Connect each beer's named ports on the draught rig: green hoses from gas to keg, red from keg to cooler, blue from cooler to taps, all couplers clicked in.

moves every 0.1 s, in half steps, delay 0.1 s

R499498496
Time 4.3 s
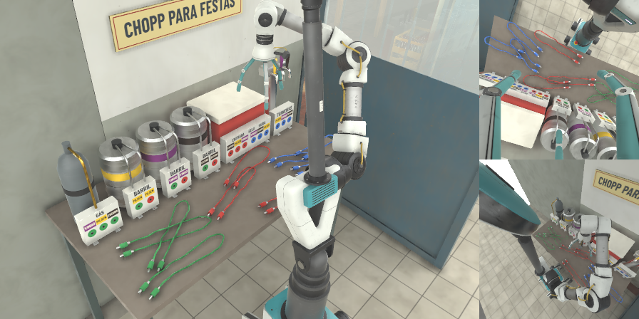C538 R518682590500600500420500440175t500404700i583548700m417548700e600647594

R501492494e500504510
R503476491e495500517
R505456491502500502500e492490522
R505438491e487478518
R503430491e486468511
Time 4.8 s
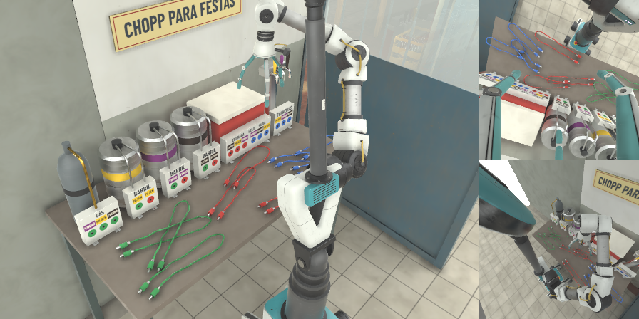C538 R519678589499600500420500440175t500404700i583548700m417548700e599646595

R499436494e488462502
R498446498e493458497
R496452501e499456494
R496456501e501454494
R494466503500500498500e504458497
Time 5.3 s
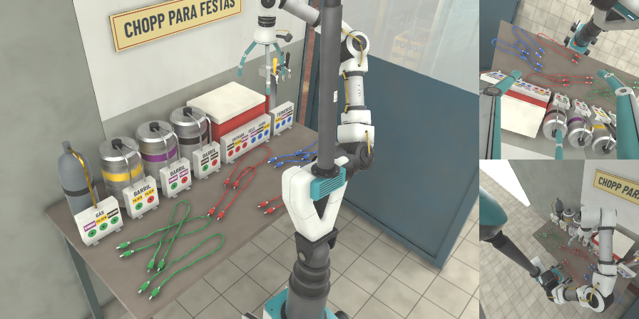C538 R519665589499600500420500440175t500404700i583548700m417548700e597638595

R494482503
hold
hold
hold
hold
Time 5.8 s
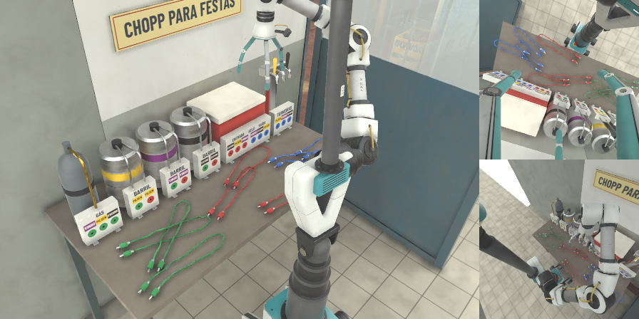C538 R518663590500600500420500440175t500404700i583548700m417548700e596632595

hold
R499510494498488500500t500501500i499500500m501500500
R495524495496476501500t500507500i494497500m506497500
R491542495492458503500t500512500i490494500m510494500
R489552496492446503500t500511500i490494500m510494500
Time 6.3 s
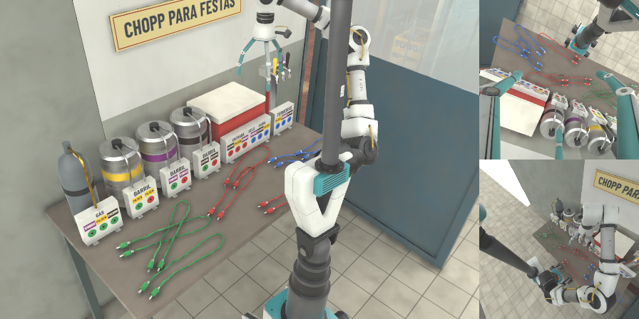C538 R518665590500600499425499434169t500409700i579546700m421546700e597633596

R487564496491434506500t500511500i491494500m509494500
R487572496491426506500t500511500i491494500m509494500e509544541
R485578496491420508500t500511500i491495500m509495500e512540536
R487580494492418510500t500511500i490495500m510495500e510542537
R485580494490418510500t500511500i490495500m510495500e506554544
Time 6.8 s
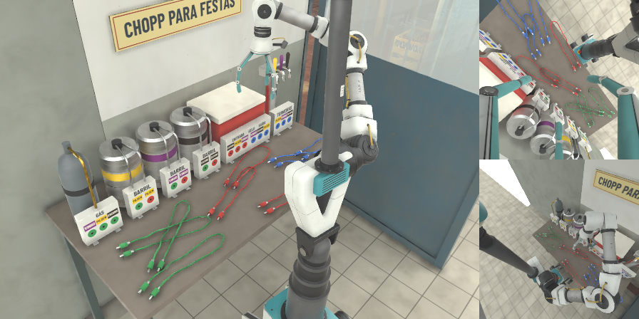C538 R515679589498600492465492407131t500429700i563536700m437536700e598641603

R485580494490418512500t500511500i490495500m510495500
R483580497490418514500t500511500i490494500m510494500
R485580496492418514500t500511500i490494500m510494500
R487580494493418515500t500511500i490494500m510494500
R485580494493420517500t500512500i490494500m510494500
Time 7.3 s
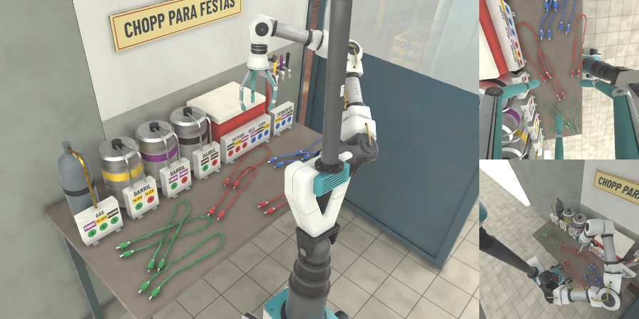C538 R512695588497599484523485404094t500447700i546527700m454527700e597653612

R485580494491420520500t500512500i490494500m510494500
R485580496493420519500t500512500i490494500m510494500e498568533
R485580496493420519500t500512500i489494500m511494500e499568531
R485580496494420521500t500513500i489494500m511494500e499570529
R485582494494420523500t500511500i489494500m511494500e499572527
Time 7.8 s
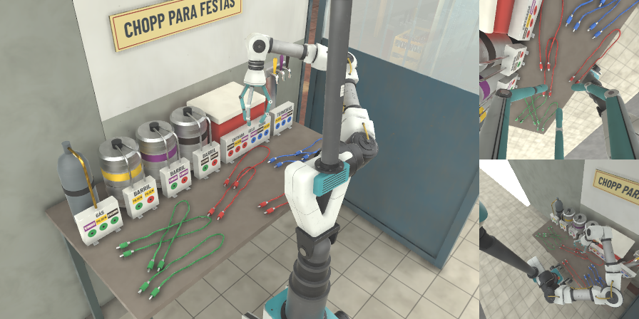C538 R509712588495597476572487432055t500467700i530517700m470517700e596666619

R485582494492420526500t500506500i495497500m505497500e502574526
R485582496495420527500
R485580496495422527500t500506498i493496498m507496498
R485580496495422529500t500501500i498498500m502498500
R485582496495422529500i499499500m501499500
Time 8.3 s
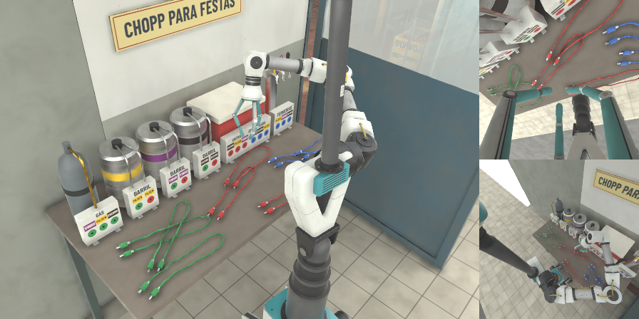C538 R506729587493595469598501482031t500479699i519511699m481511699e596681624

R485582496495422531500
R485582494495424531500t500499500
R485580494496424533500
R485580496496424535500
R485582496496424535500
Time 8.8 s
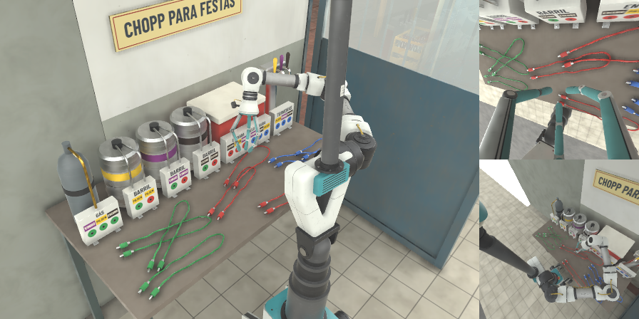C538 R503745586492592461591523535033t500477700i520511699m480511699e595696627

R485580496496426537500
R481572495496428537500
R479562496496432537500
R477546494498438535500
R474530492498444533500
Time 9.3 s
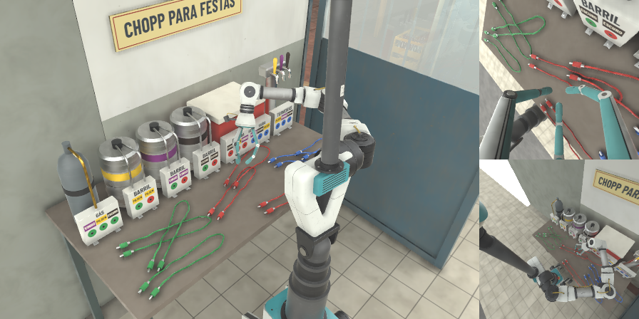C538 R499760586491588454554543572033t500477700i520511699m480511699e594710627

R474518492499452529500
R477512494498460523500
R481508495499470518500
R485506494500478514500
hold
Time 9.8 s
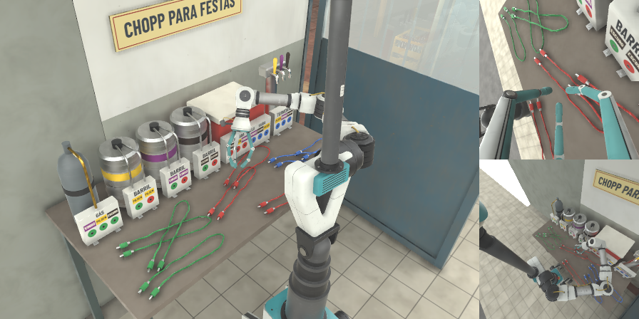C538 R495764585490586450522551583033t500477700i520511699m480511699e590716626

R495500497501494504500
hold
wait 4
R499498494
hold
hold
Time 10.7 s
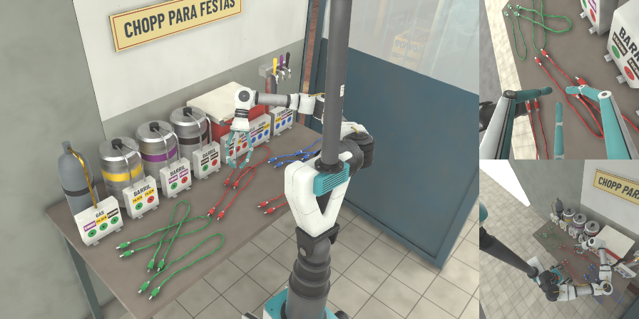C538 R494764584490586449517552584033t500477700i520511699m480511699e589717626

hold
hold
B499502500
B498508501
B495517503
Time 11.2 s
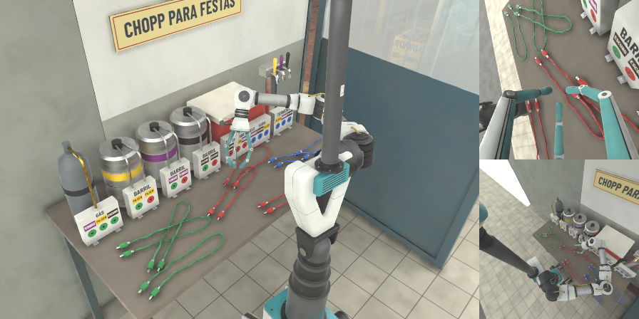C538 R494764584490586449517552584033t500477700i520511699m480511699e589717626

R497498492 B493526505
B490535507
B488543508
B485549509
B483555510
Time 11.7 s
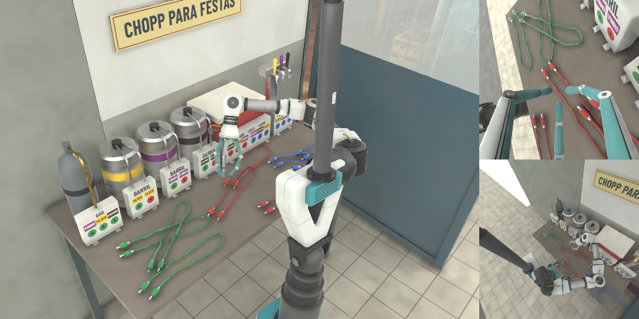C538 R481764568491586449515552584033t500477700i520511699m480511699e576717614

B482560511
B481564512
B480566513
B479568513
B479569513
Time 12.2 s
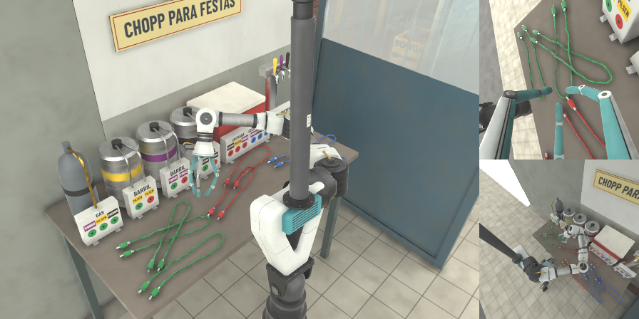C538 R458764536493586449511552585033t500477700i520511699m480511699e552717587

B479569513
B480568513
B481565512
B482560511
B483554510
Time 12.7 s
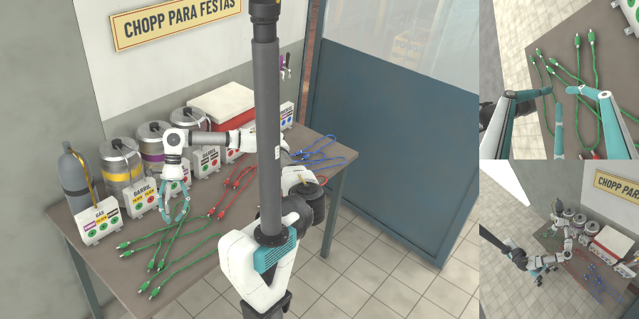C538 R434764501496586449508551585033t500477700i520511699m480511699e526717557

B485548509
B488542508
B490534507
B493526505
B495517503
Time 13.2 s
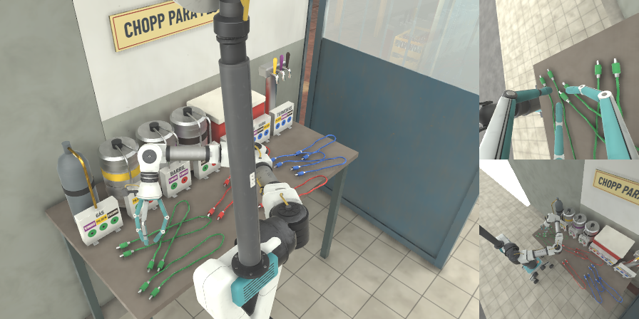C538 R420764478497586449505551586033t500477700i520511699m480511699e510717535

B498508502
hold
hold
hold
hold
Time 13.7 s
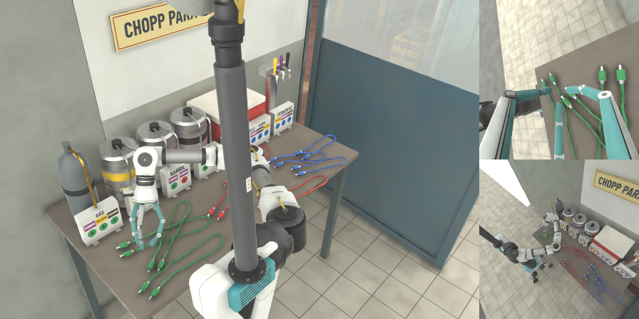C538 R419764476497586448505552586033t500477700i520511699m480511699e507717531

hold
hold
R513518504500504500500
R528536511500510500500
R542554519500514500500
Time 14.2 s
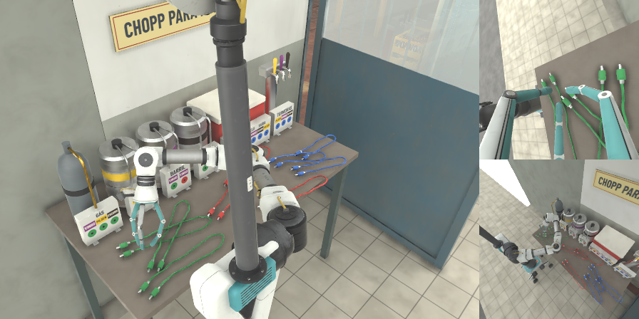C538 R419765476497586448505552585033t500477700i520511699m480511699e507717531

R546560522500514500500
R546562522502514500500
R544560521502514500500
R540552518502512500500
R531540515500510500500
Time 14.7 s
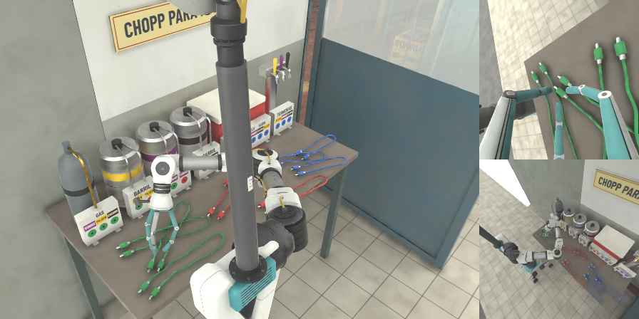C538 R428777481491586449514551585033t500477700i520511699m480511699e521723533

R519526507
R509512503
hold
hold
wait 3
R502498498
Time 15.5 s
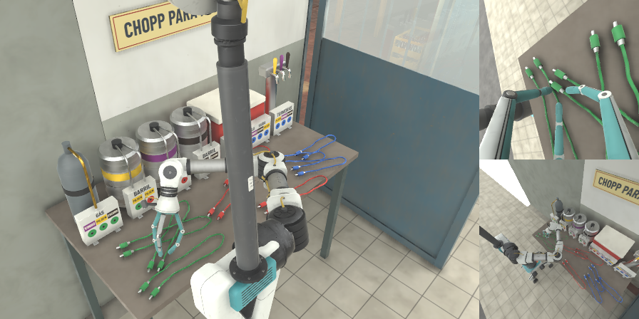C538 R432782483490586450517551584033t500477700i520511699m480511699e527725533

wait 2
R495512485
R491524473
R491538469
R492542477
R496540487500502500500
R499534492
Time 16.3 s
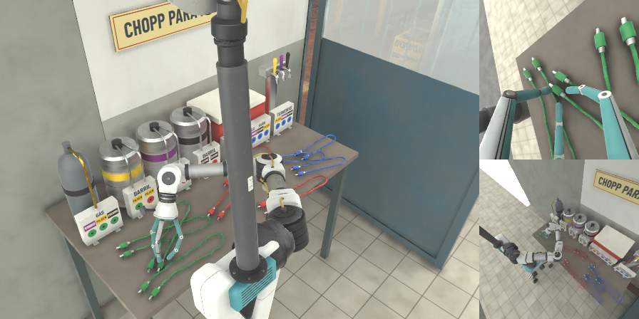C538 R430787479490586450517551584033t500477700i520511699m480511699e525727532

hold
hold
R501510496t500503500i499501501m502501501
Rt500505500i497500501m504500501
Rt500501500i497500501
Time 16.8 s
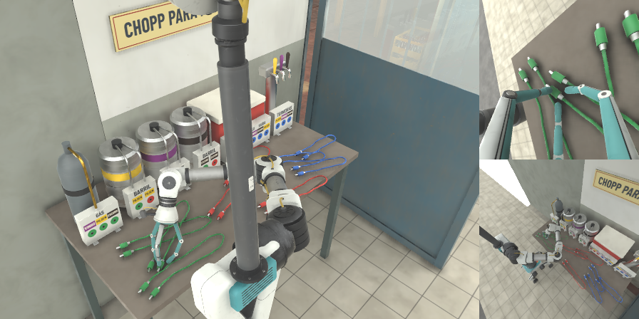C538 R430790479489586450517552584031t500477700i519509698m480509699e525729532

Rt500499500i496500501m504500501
Rt500499500i496499501m505500501
Ri496500501m505500501
Ri495500500m505500500
Ri495499500m505499500
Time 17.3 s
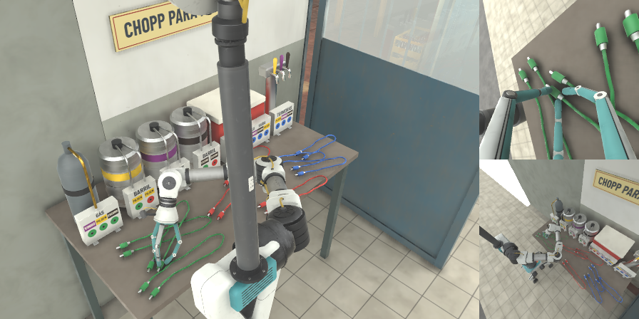C538 R430790478489585449517552584023t500476700i514506699m487505700e525729532

Ri495499500m501501500
Ri499501500m502501500
Rt500506499i495498498m507498498
Rt500508498i492496497m510496497
hold
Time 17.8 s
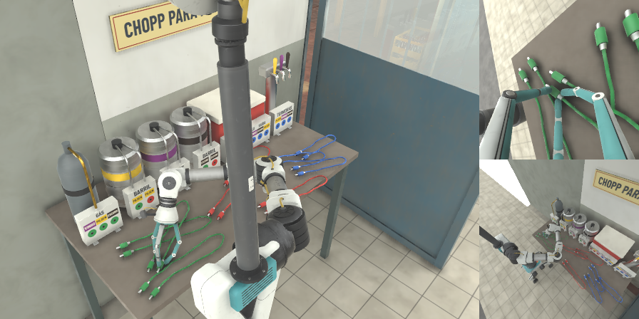C538 R430791478489585449517552584020t500476700i511505699m488505700e525729532

Rt500508498
hold
hold
hold
hold
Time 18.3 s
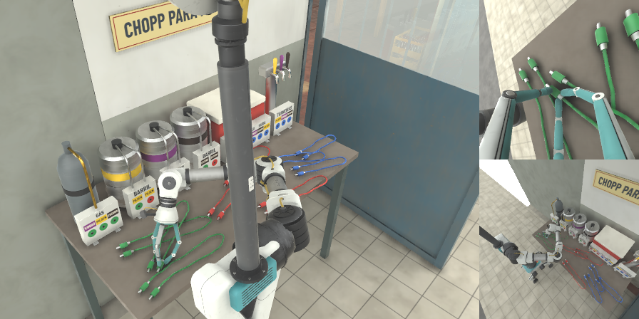C538 R430791478489585449517552583017t500477699i510505699m490505699e525729532

R502478500502502500500t500506499i492496497
R503450504502508500500e512470508
R506424511502522500500i491496497
R512412520502538500500i489496496m510496496
R518414533502552500500t500504499i487495495m512495495
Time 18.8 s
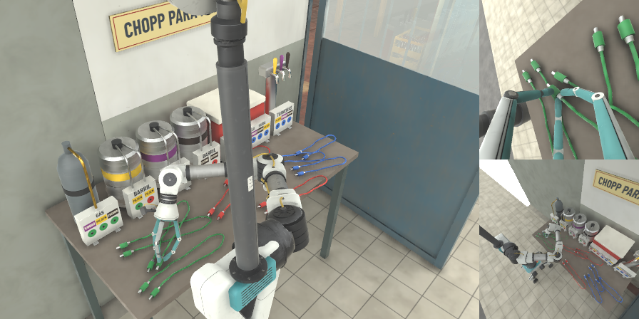C538 R430785479487586450521552583014t500481698i510504699m490504699e527726532

R520422545500560500500t500505499i486495495m514495495
R524444555498566500500m514496495
R525466563496568501500
R528484568496568503500
R527494573498568502500i486496495m515496495
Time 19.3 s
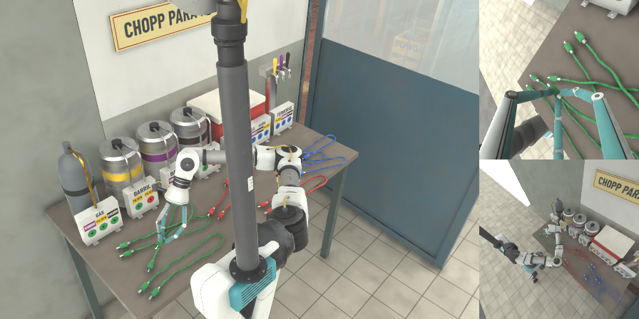C538 R433771489468585459553552567013t500482698i509504699m490503699e543718533

R527498573498568502500
R527500573498570502500m515497495
R527500573498570502500t500503499i486497495
R526500571501568504500m515498495
R524500571501568504500m514498495
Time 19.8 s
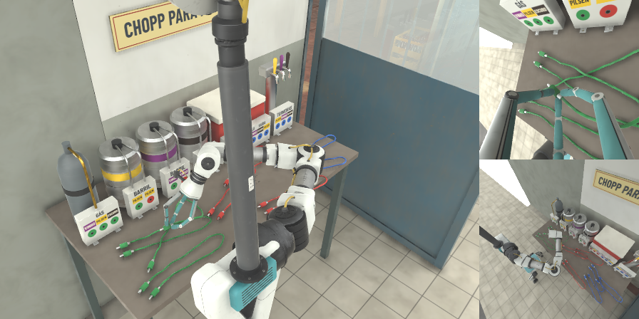C538 R437771506451584478577554534013t500482698i509504699m491504699e561715530

R524500571501568504500i486497495
R522500571500570502500e542480487
R522500571500570502500i486497495m515498495
R520498570500570502500
R520500570501570504500t500502500
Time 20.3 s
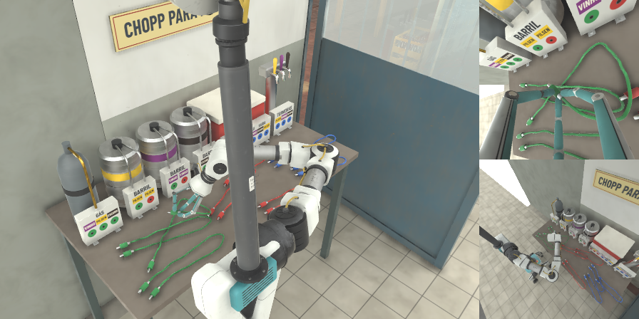C538 R442771523444583504583556495013t500483698i509505699m491504699e571712527

R518498568503566504500i486497495
R517500566503562504500t500501500
R511504563503556504500m515498494
R506510558505548505500
R497520555507538507500i485498494
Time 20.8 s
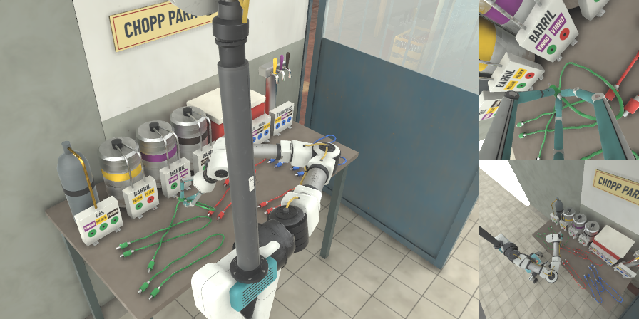C538 R446771539450581529571558459013t500482698i509505699m491504699e571711527

R489526557510530510500i485498495
R483532556510522512500
R481534554513516514500
R483532543510512512500
R486526535510510508500e494506503
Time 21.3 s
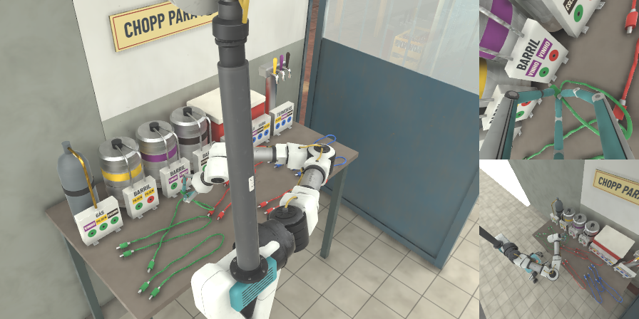C538 R444776552452576544556565449013t500482698i509506699m490504699e568714528

R492516522507506505500
hold
hold
R500498498
Rm516499495
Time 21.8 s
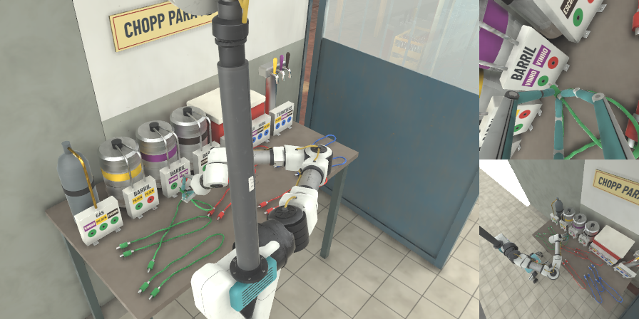C538 R443780557451572549551570450013t500483698i509506699m490504699e566715528

hold
hold
R494498499
R488498502
R483496505t501500500
R481496507
